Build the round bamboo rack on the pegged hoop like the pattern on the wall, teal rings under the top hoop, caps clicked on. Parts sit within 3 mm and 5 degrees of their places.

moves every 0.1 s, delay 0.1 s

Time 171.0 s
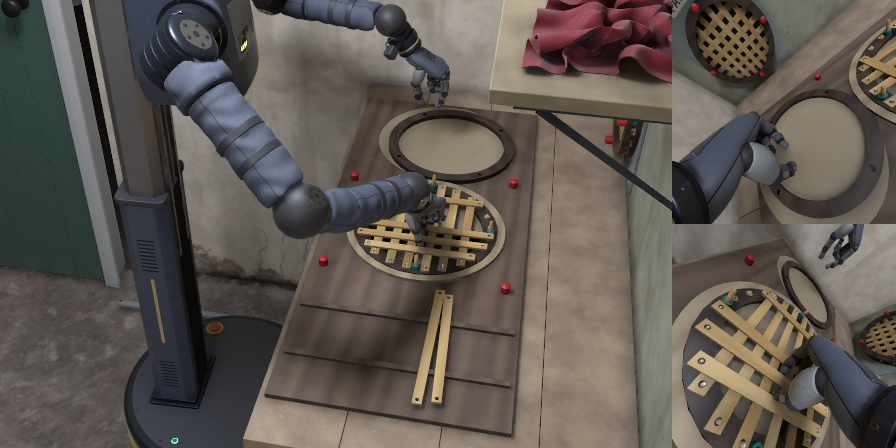C539 R546814616514599497521500598012t515528624i515565626m507545563r490542557l479540553e488735539 L556792715500600500402500520012t515472624i515434626m506456574r490460566l479461560e461743756

R500498500
R500495500
R500488498500501500500i500501500
R500481494500503500500m500500502r500499503l501500502
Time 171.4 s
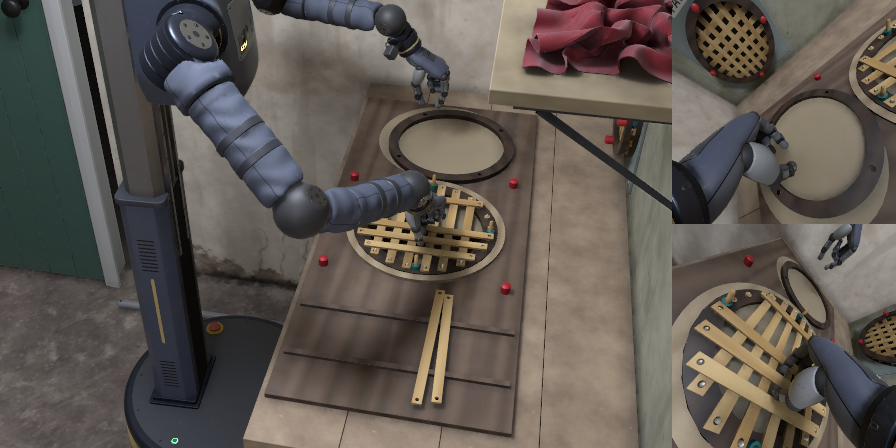C539 R546811616514599497522500598012t515529624i515566626m507545565r490542558l478540554e488734538 L556792715500600500402500520012t515472624i515434626m506456574r490460566l479461560e461743756

R499478489500507500500i500499500m500497505r501498503l500500502
R499478482500511500500m500498505r501498504
R499481477500514500500m500500503r500499503l500500502
R499488473500516500500m500500502
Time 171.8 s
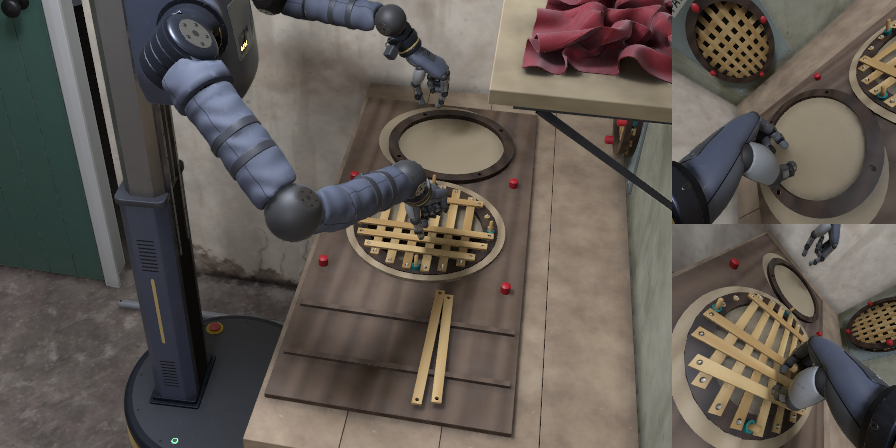C539 R546803610514599495533500594010t515529624i515566626m507542569r491540562l478540556e485731532 L556792715500600500402500520012t515472624i515434626m506456574r490460566l479461560e461743756

R499494472500518501500m500500502r500500502
R500498472500518501500r500500502l500500502
R500500471500518500500m499500502
R499501471500518500500m499500502
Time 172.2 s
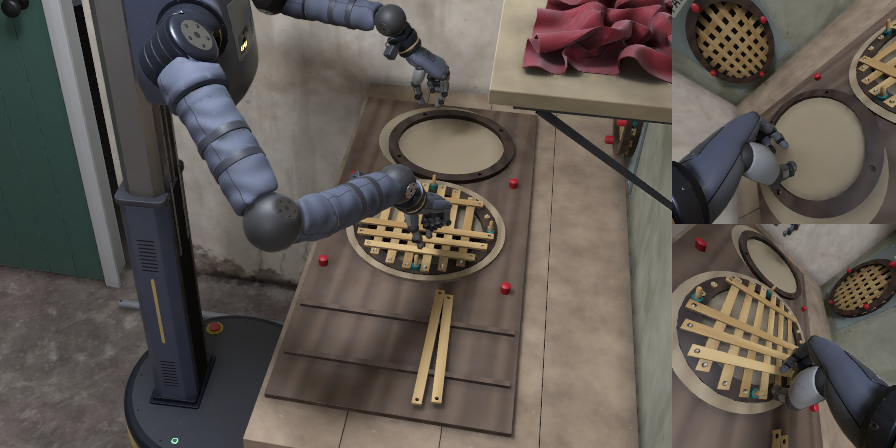C539 R546800596511599491560500580010t515529624i515565626m507543571r490540565l478540558e475730524 L556792715500600500402500520012t515472624i515434626m506456574r490460566l479461560e461743756

R499500471500518500500m500500502r500501501l501500501
R500500471500518500500m500501502l501499501
R500501471500518500500
R499502472500518500500
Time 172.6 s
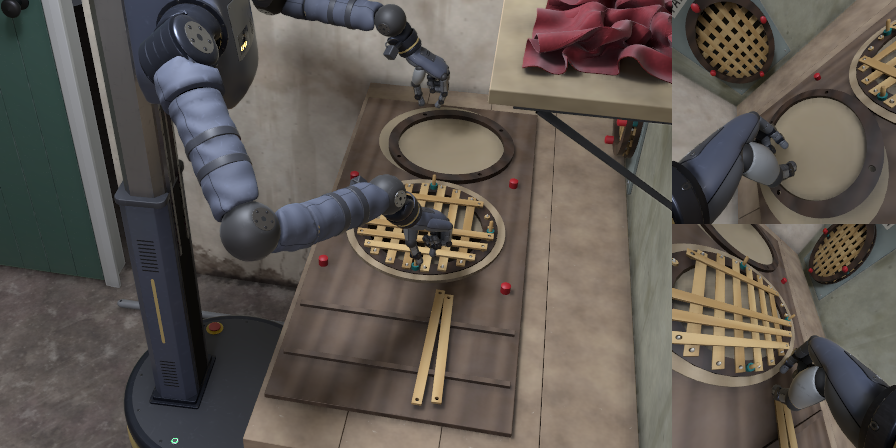C539 R546801583508599489579500561010t515529624i515565626m506543574r490540566l479539559e467731520 L556792715500600500402500520012t515472624i515434626m506456574r490460566l479461560e461743756

R499503471500518500500
R500503471500518500500
R500504471499517500500e489500496
R499505472499517500500e490500497
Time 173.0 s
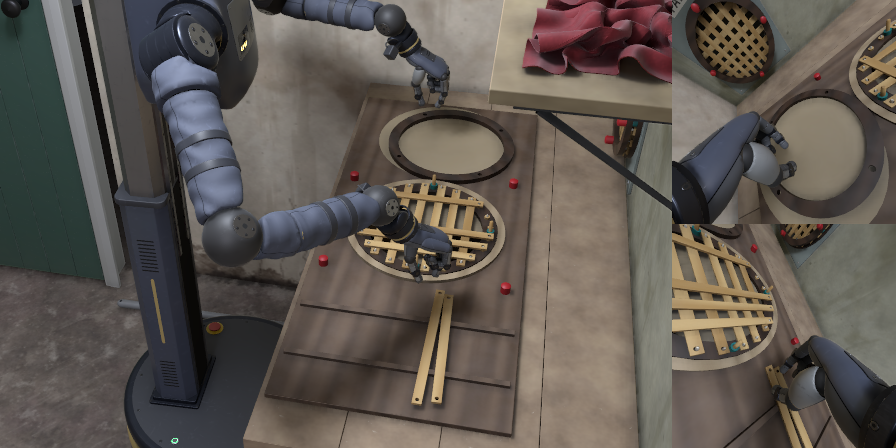C539 R546802570505599487593500537010t515529624i515565626m506543574r490540566l479539560e461732518 L556792715500600500402500520012t515472624i515434626m506456574r490460566l479461560e461743756

R500505471500518500500e490501498
R500505471500518500500e491502499
R500505471500518500500e492503499
R499505471500518500500e493503500
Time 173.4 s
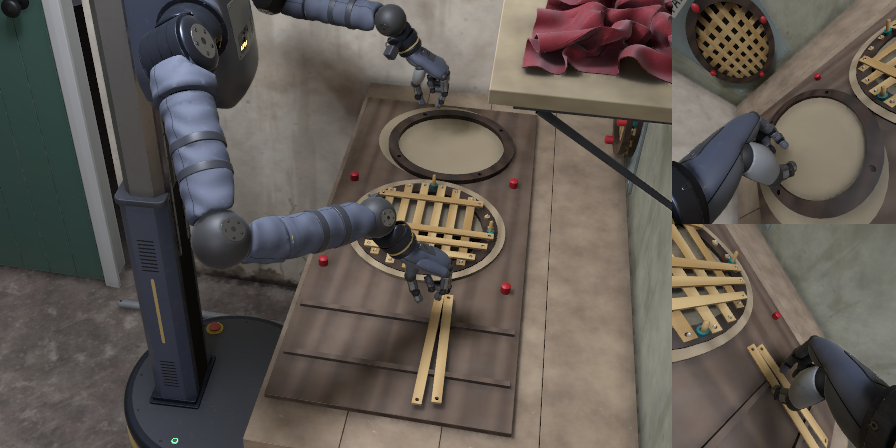C539 R546804558501599487599500511010t515529624i515565626m506543574r490540566l479539560e457733517 L556792715500600500402500520012t515472624i515434626m506456574r490460566l479461560e461742756

R499506472499518500500e494503500
R500506472499517500500
R500507477500514500500
R500508482500511500500
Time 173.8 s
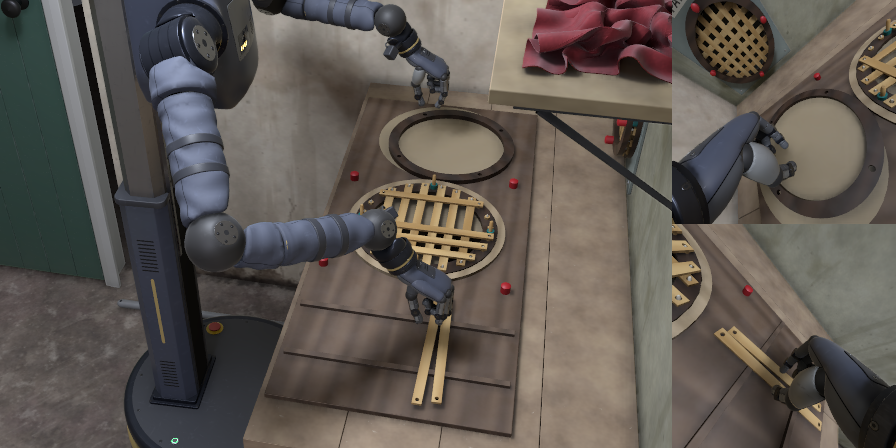C539 R546807546498599487599500486010t515529624i515565626m506543574r490540566l479539560e455734517 L556792715500600500402500520012t515472624i515434626m506456574r490460566l479461560e461743756

R500508488500508500500
R500507494
R500504498
R500502500499500500500
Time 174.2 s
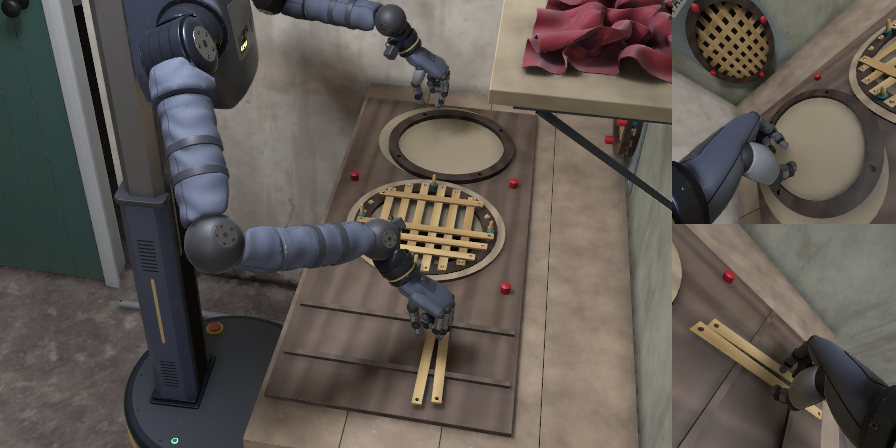C539 R545810542497599487598500479010t515529624i515565626m506543574r490540566l479539560e455735518 L556792715500600500402500520012t515472624i515434626m506456574r490460566l479461560e461743756

R500500500
hold
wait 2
R498501500
R497504500
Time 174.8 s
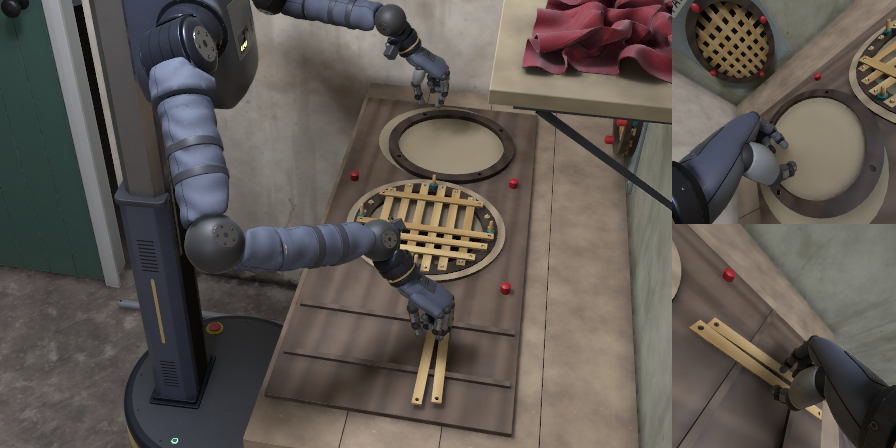C539 R545810542497599486598500479010t515529624i515565626m506543574r490540566l479539560e455736518 L556792715500600500402500520012t515472624i515434626m506456574r490460566l479461560e461743756

R496506501
R495508501
R498509500
R501509500
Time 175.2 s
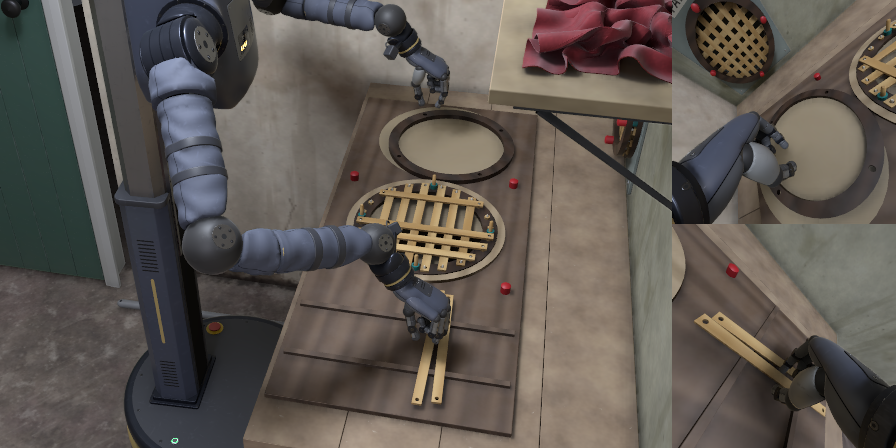C539 R544813542497599486598500479010t515529624i515565626m506543574r490540566l479539560e454737519 L556792715500600500402500520012t515472624i515434626m506456574r490460566l479461560e461743756

R503507500
R502507500i500502500
R501506500
R501501499
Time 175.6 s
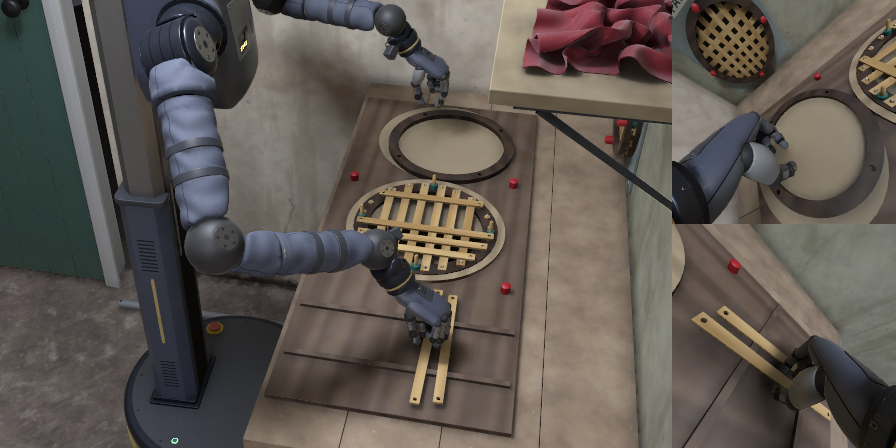C539 R545816542497599486598500479010t515529624i515565626m506543574r490540566l479539560e455738520 L556792715500600500402500520012t515472624i515434626m506456574r490460566l479461560e461743756

hold
hold
hold
Rt500504500i500496500
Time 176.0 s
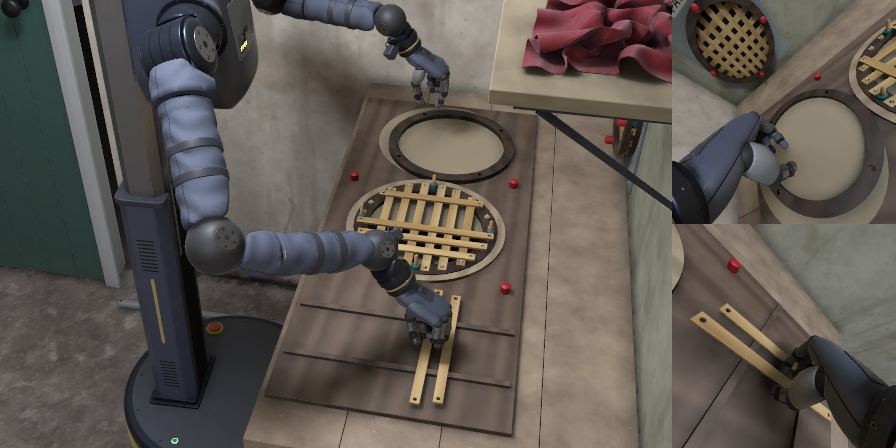C539 R545816542497599486598500479011t515529624i515565625m506543574r490540566l479539560e455738520 L556792715500600500402500520012t515472624i515434626m506456574r490460566l479461560e461743756

Rt500505500i500495500
Ri500495500
Rt501500500i500498500
Rt501504498i501495498
Rt501509497i502491497m500500497r500500497l500500498
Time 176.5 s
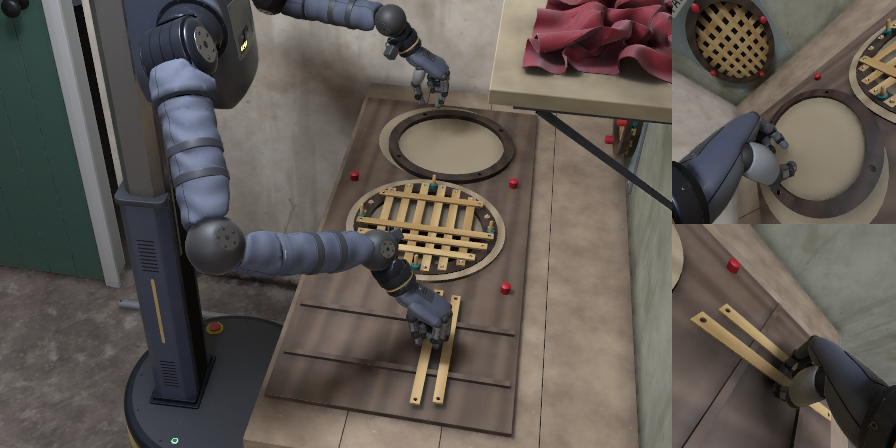C539 R545816542497599486598500479007t515531625i515562626m506543574r490540566l479539560e455738520 L556792715500600500402500520012t515472624i515434626m506456574r490460566l479461560e461743756

Rt501512496i502489496l501500497
Rm500500497r500500497
R500499500m500500497r500500497l501501497
R500496500m500500497r500500497
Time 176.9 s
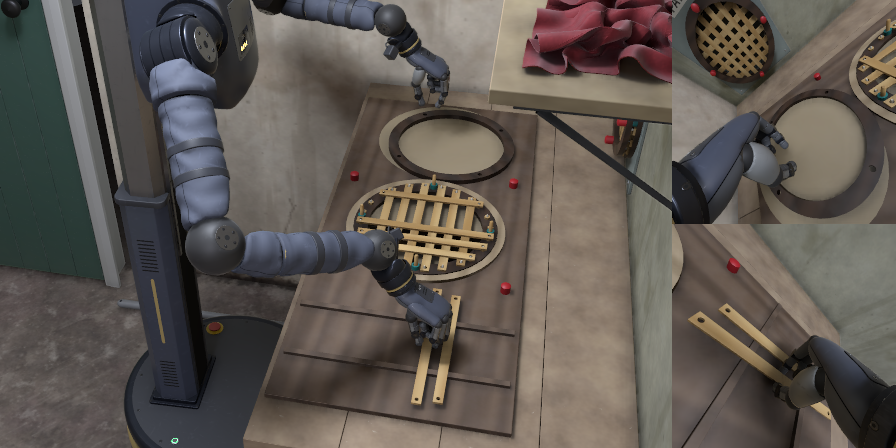C539 R545816542497599486598500479004t515533624i516561625m506544571r490540563l479539557e455738520 L556792715500600500402500520012t515472624i515434626m506456574r490460566l479461560e461743756

R500492500m500500497r500500497l500500498
R500485500m500500497r500500497l500500498
R500479501
R500476505500498500500m500500497r500501497l500501498
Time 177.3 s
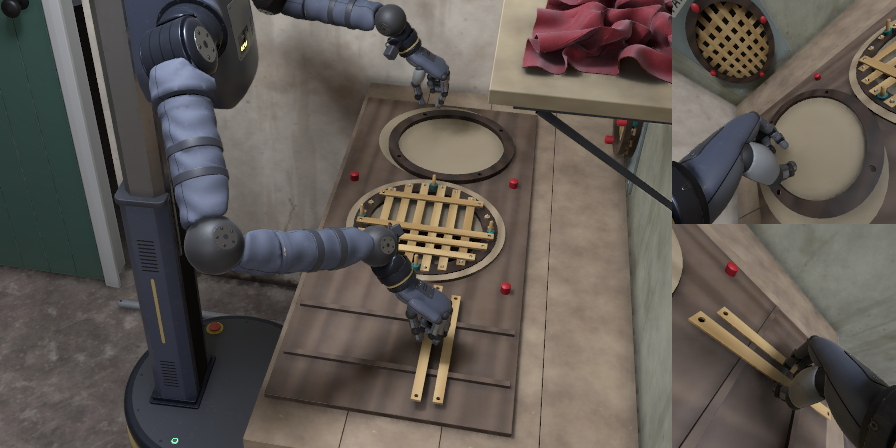C539 R545811542497599486598500479005t515533624i516561625m506544567r490540559l479540554e454736518 L556792715500600500402500520012t515472624i515434626m506456574r490460566l479461560e461743756

R500477509500496500500
R501483517500492500500t501510497m500500497l500501498
R502489525500488500500m500501498r499501499
R502495532501484500500e508498501
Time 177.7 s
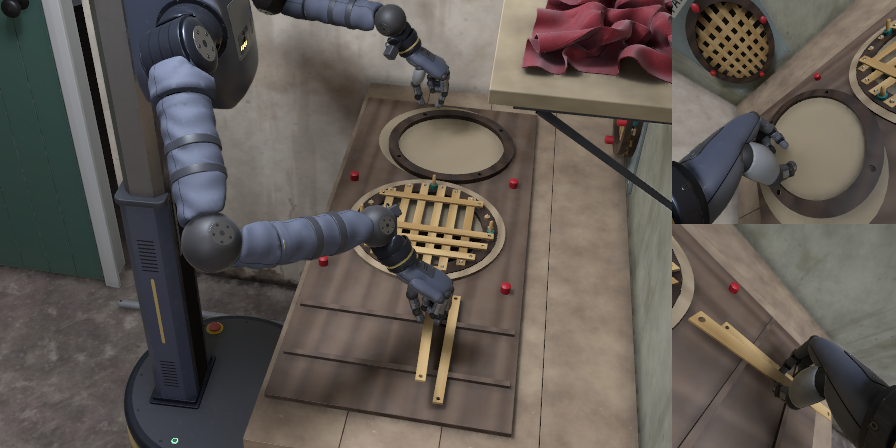C539 R545802548499599486599500488005t515533624i516561625m507544564r491541557l479541552e455733517 L556792715500600500402500520012t515472624i515434626m506456574r490460566l479461560e461743756

R502499536501482500500e510499503
R502500537500482500500m500500499r500501499l500501500
R502500538500482500500
R502500537500482500500
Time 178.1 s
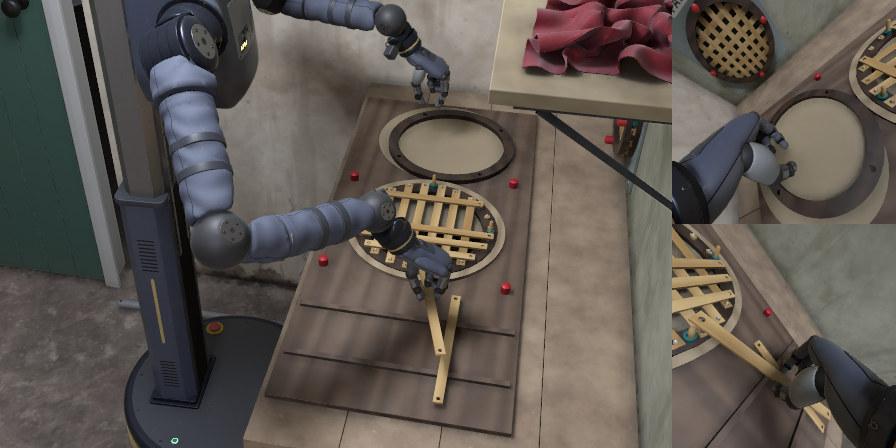C539 R546802563502599486599500514005t515533624i516561625m507545563r490542556l478541551e459734519 L556792715500600500402500520012t515472624i515434626m506456574r490460566l479461560e461742756

R502500536500482500500
R502500536500481500500
R502500537501481500500
R502499536501482500500
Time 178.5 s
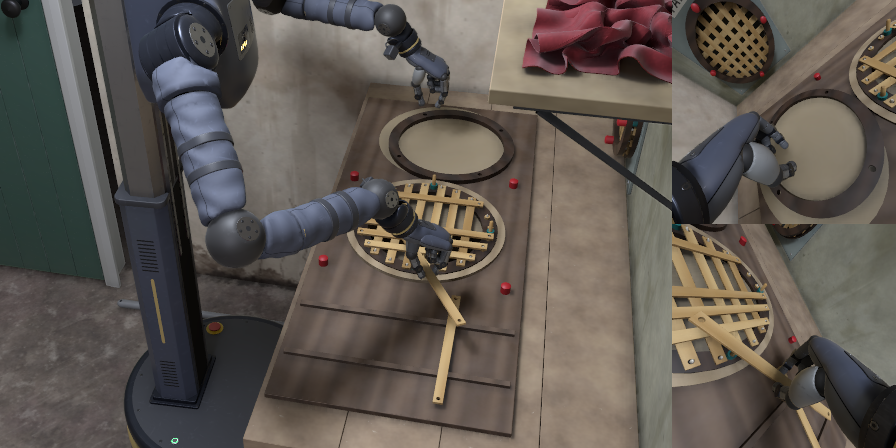C539 R547802580506599487591500541005t515533624i516561625m507545563r490542556l478542551e466736522 L556792715500600500402500520012t515472624i515434626m506456574r490460566l479461560e461742756

R502499536500482500500
R502500537500482500500
R502500537500482500500e523498511
R502500536500482500500
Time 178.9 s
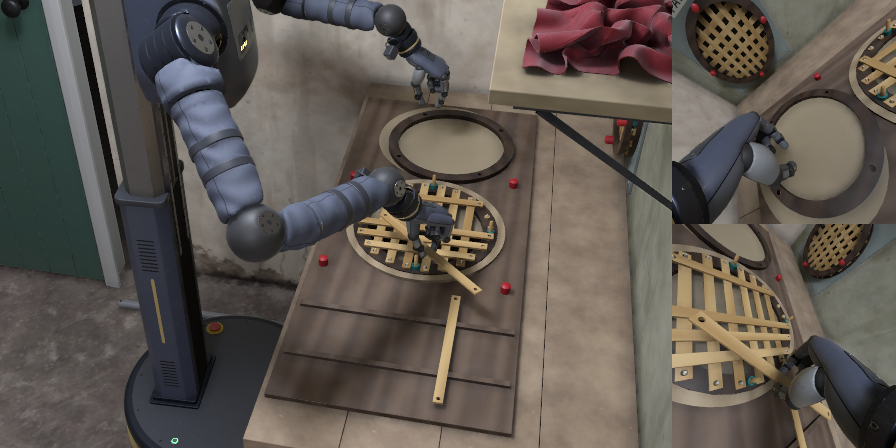C539 R548802596509599489577500564005t515533624i516561625m507545563r490542556l478542551e474736527 L556792715500600500402500520012t515472624i515434626m506456574r490460566l479461560e461742756

R502500535500482500500
R502499537501482500500
R502499537501482500500
R502500536500482500500
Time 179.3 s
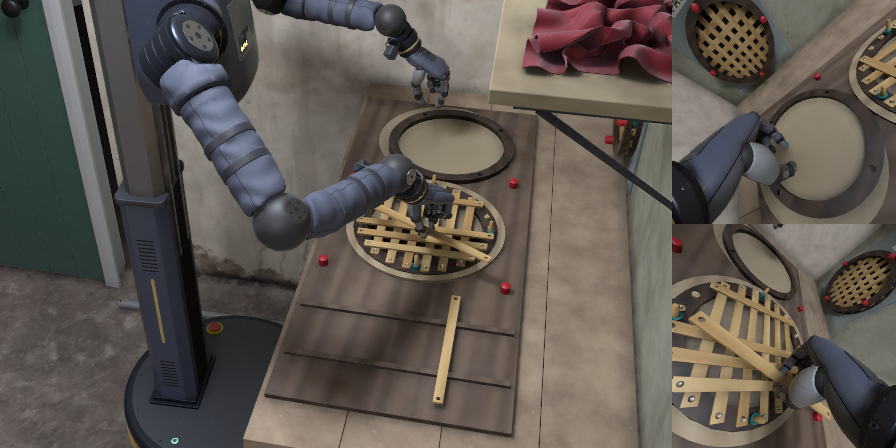C539 R549802612512599492556500583005t515533624i516561625m507545563r490542556l478542551e484735535 L556792715500600500402500520012t515472624i515434626m506456574r490460566l479461560e461743756

R502500536500482500500
R502501535500483501500
R502502532500484500500
R502506525500487500500
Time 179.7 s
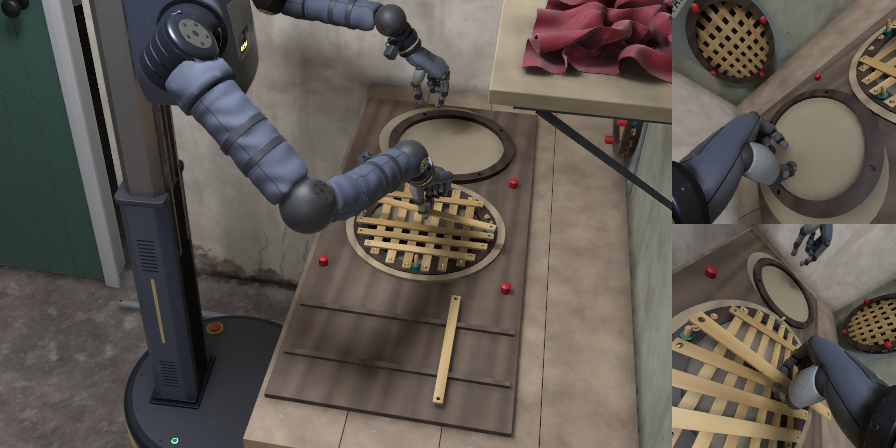C539 R549802628513599495532500595005t515533624i516561625m507545563r490542556l478542551e494734545 L556792715500600500402500520012t515472624i515434626m506456574r490460566l479461560e461743756

R501511518501491500500
R501514510501495500500
R499516503500498500500
R499512500
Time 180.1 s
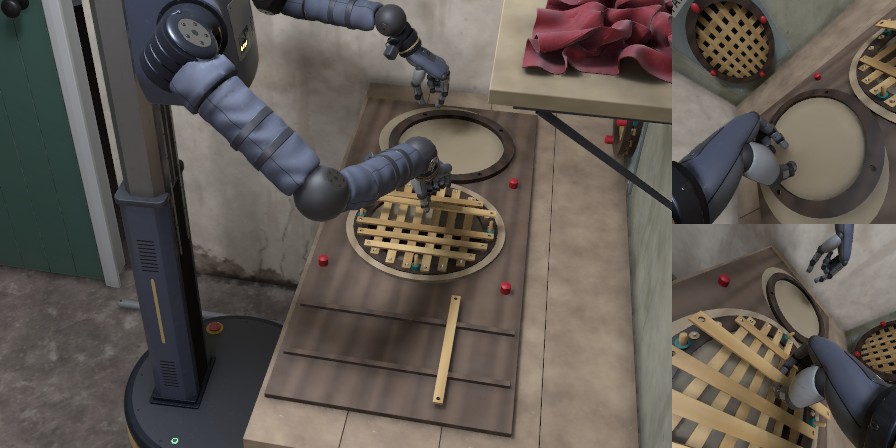C539 R550806634513599497521500598005t515533624i516561625m507545563r490542556l478542551e496735550 L556792715500600500402500520012t515472624i515434626m506456574r490460566l479461560e461743756

R500508500
hold
hold
hold
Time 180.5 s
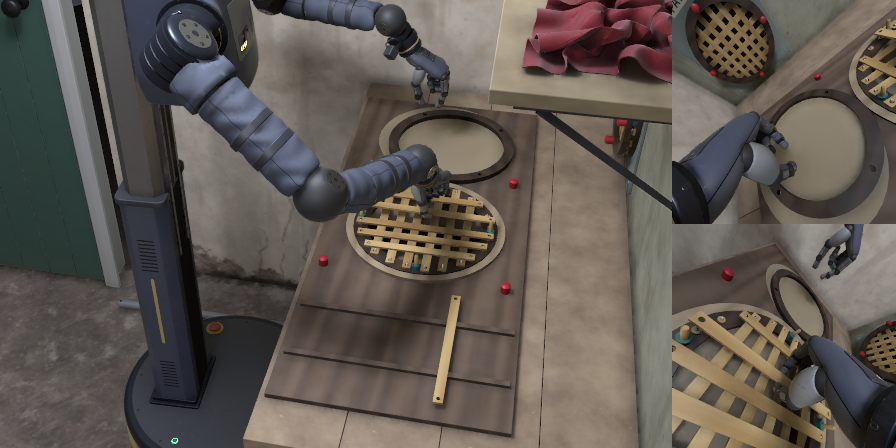C539 R550810635513599497521500598005t515533624i516561625m507545563r490542556l478542551e496737552 L556792715500600500402500520012t515472624i515434626m506456574r490460566l479461560e461743756

Rr500501500l501499501
hold
hold
Rl501499501
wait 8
R499501499
R499503498
R500505498500500499500
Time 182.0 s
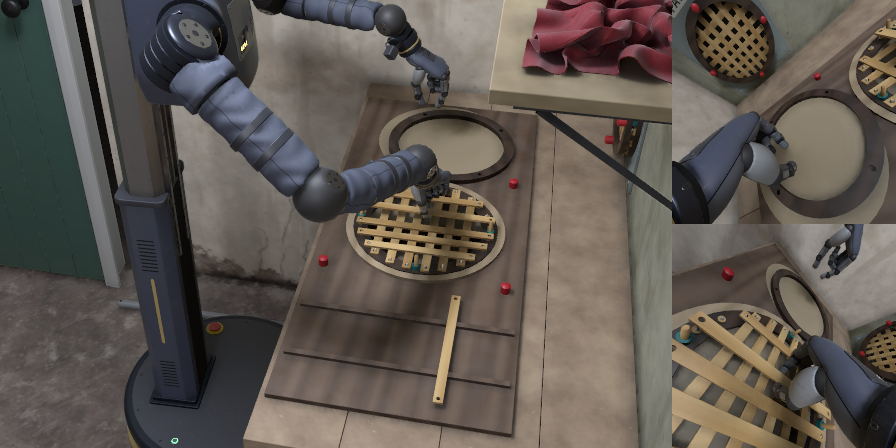C539 R550811634514599497521500598005t515533624i516561625m507545563r490543557l479540552e495737552 L556792715500600500402500520012t515472624i515434626m506456574r490460566l479461560e461743756

R500505498
R500505499
R500506499
R499505500
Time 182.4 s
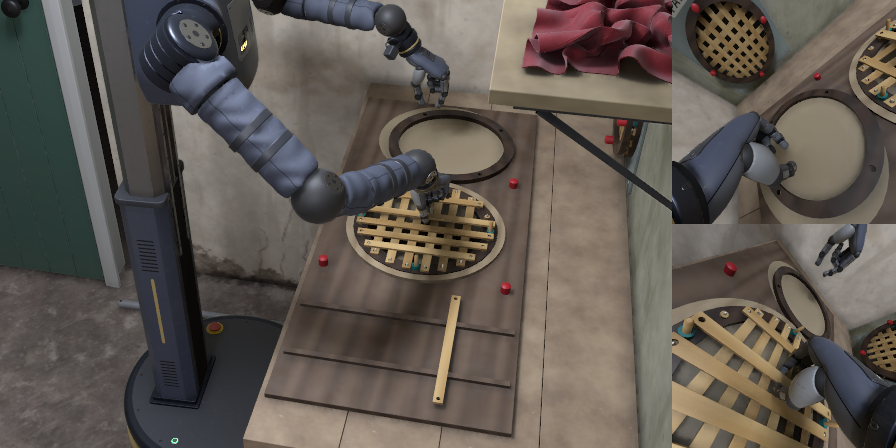C539 R550813633514599497521500598005t515533624i516561625m507545563r490543557l479540552e495738552 L556792715500600500402500520012t515472624i515434626m506456574r490460566l479461560e461743756

R499503500
R500501500
hold
hold
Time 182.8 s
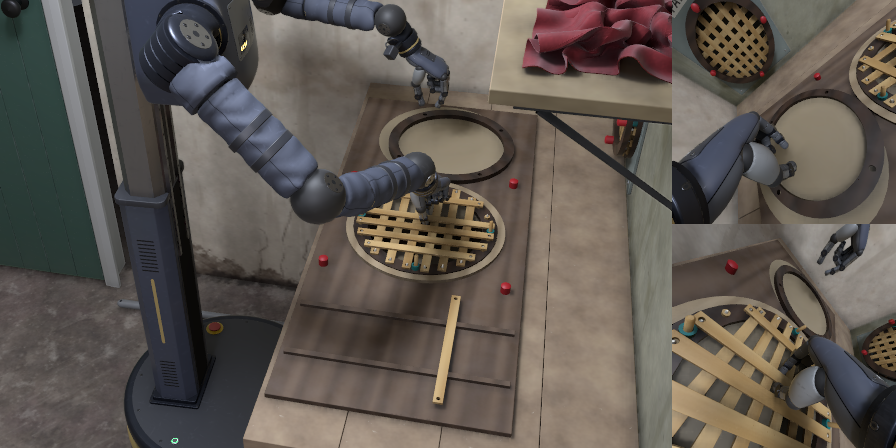C539 R550814633514599497521500598005t515533624i516561625m507545563r490543557l479540552e495738552 L556792715500600500402500520012t515472624i515434626m506456574r490460566l479461560e461743756

Rt501508498i501492498l500499501
Rt500503499i500497499l500500501
Rt500499500i500501500l500501500
Rt500498500i500502500l500501500
Rt500498500
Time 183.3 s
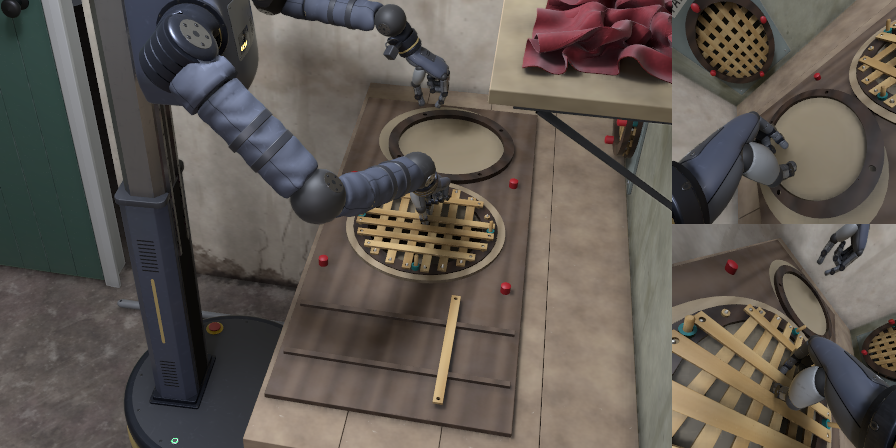C539 R550814634514599497521500598007t515531624i516562625m507545563r490543556l479541553e495738552 L556792715500600500402500520012t515472624i515434626m506456574r490460566l479461560e461743756

hold
hold
R500496500
R500492499i500501500m500500502r500499501l501499501
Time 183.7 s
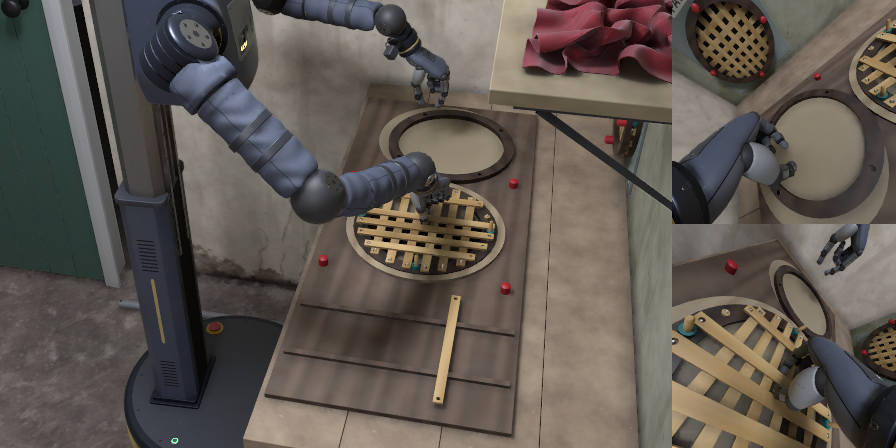C539 R550813634514599497521500598009t515530624i516563625m507545563r490543556l478541553e495738552 L556792715500600500402500520012t515472624i515434626m506456574r490460566l479461560e461743756

R500487494500502500500m500499505r500498503l500500502e501492491
R500484488500505500500t500499500i499502500m500497505r500499503l500500502e499490485
R500483479500510500500m500499506r500498506l500499505
R500485472500514500500t500499501
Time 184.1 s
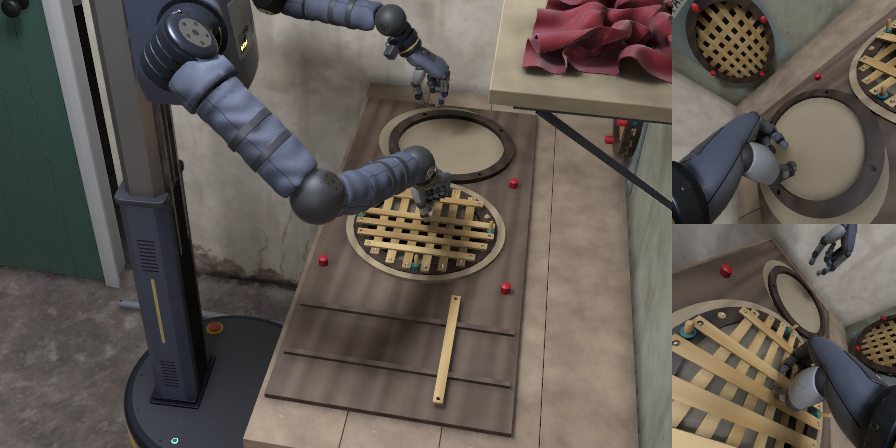C539 R550807628514599496529500596009t515529624i515565625m507542568r490541560l478540555e494735546 L556792715500600500402500520012t515472624i515434626m506456574r490460566l479461560e461742756

R500487465500516500500m500500504r500500504l501499504
R500490462500518500500m500500502r500500502
R501492461500519500500m500500502r500500502
R501493461500519501500m500500502
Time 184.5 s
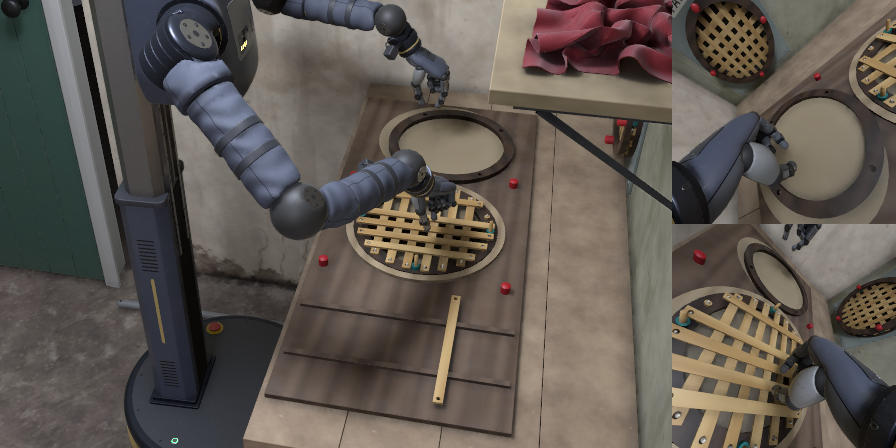C539 R550802612513599492553500585010t515529625i515566625m507542571r490541565l479539559e485734534 L556792715500600500402500520012t515472624i515434626m506456574r490460566l479461560e461742756

R501495460500519500500r500500502
R501497460500519500500m499501502r500500501
R500499461500519500500
R501500461500519500500
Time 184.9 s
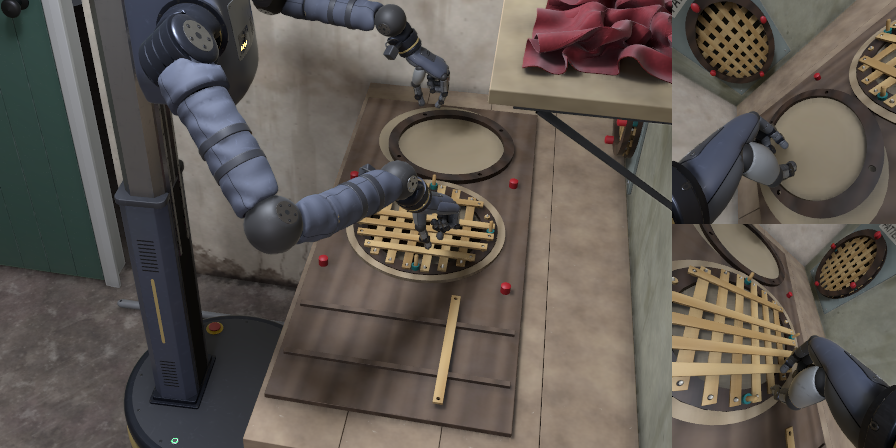C539 R551801595510599490575500566010t515529625i515566625m506543574r490540566l479539559e475734527 L556792715500600500402500520012t515472624i515434626m506456574r490460566l479461560e461742756

R501502460500519500500
R501502460500519500500
R501504461500518500500e486498491
R501505461500518500500e488498492
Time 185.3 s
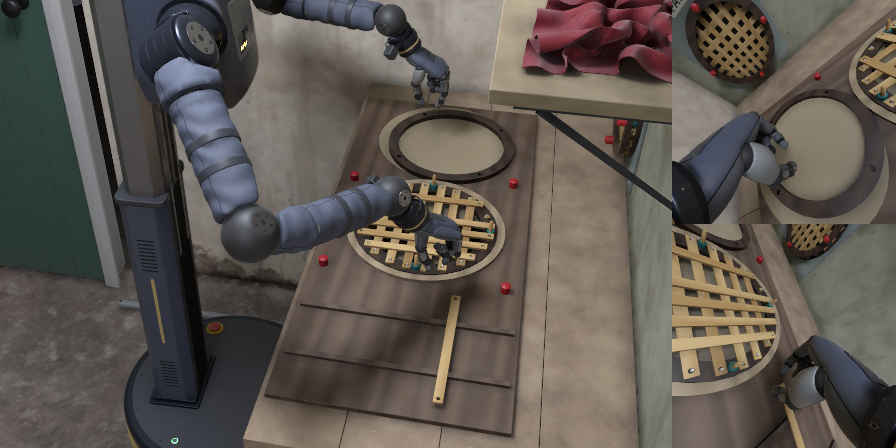C539 R551802577506599488591499543011t515529625i515566625m506543574r490540566l479539559e467734522 L556792715500600500402500520012t515472624i515434626m506456574r490460566l479461560e461742756

R501505460499519500500e488499494
R501506461499519500500
R501506461500519500500
R500506461500519500500
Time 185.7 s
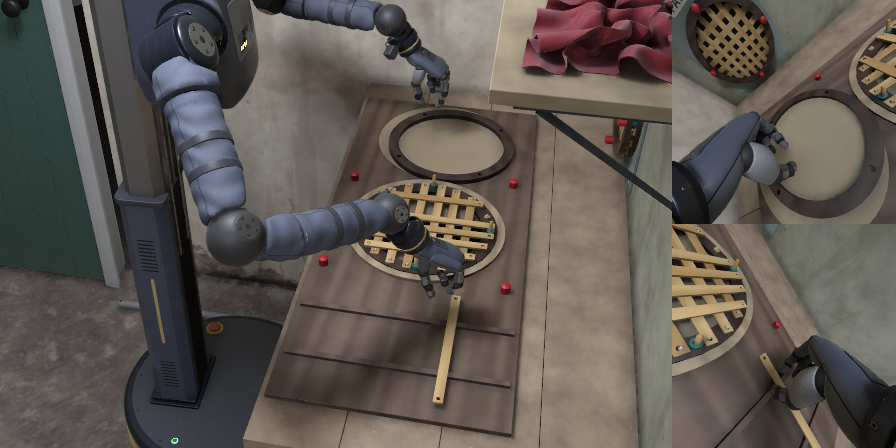C539 R552804560502599487599500515011t515529625i515566625m506543574r490540566l479539559e462734519 L556792715500600500402500520012t515472624i515434626m506456574r490460566l479461560e461742756

R501507461500518500500
R501507464500517500500
R500508470499514500500
R500509478499510500500
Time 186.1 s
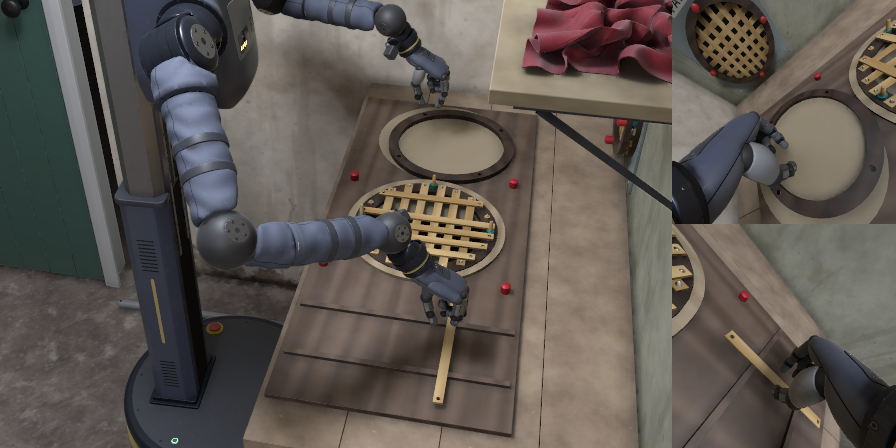C539 R552807544499599486599500490011t515529625i515566625m506543574r490540566l479539559e459734519 L556792715500600500402500520012t515472624i515434626m506456574r490460566l479461560e461742756

R501508488500506500500
R500506495500503500500
hold
hold
